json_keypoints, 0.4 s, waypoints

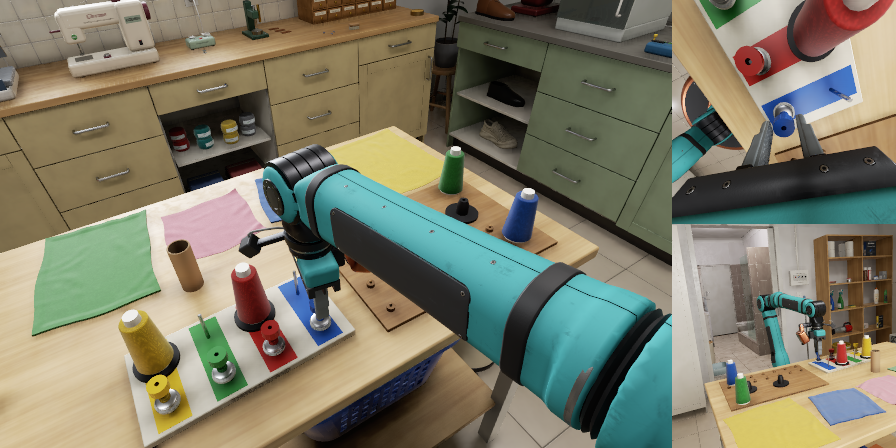R 411 -51 77, 0 0 -100, 90 -43 0, 33. Camera 68 211 579, 58 -53 -63, -71 -71 -6
{"arm": {"points": [411.3, -51.4, 196.8, 387.2, -39.6, 76.9, 435.1, -62.6, 76.7]}}

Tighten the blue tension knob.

{"arm": {"points": [410.7, -51.6, 196.8, 387.7, -64.3, 76.7, 434.2, -38.5, 76.9]}}
